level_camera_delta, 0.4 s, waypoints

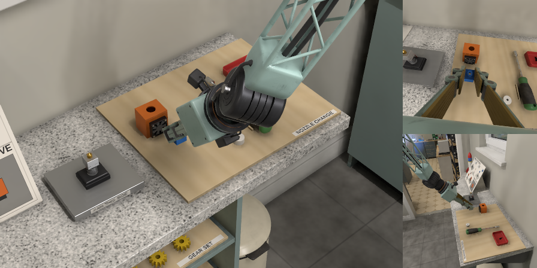R -54 968 1004, -39 74 55, 82 0 58, 25. Base. Camera 1053, 0 70 72, 100 1 0

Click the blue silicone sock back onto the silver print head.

R374453443503501500499 B500500500
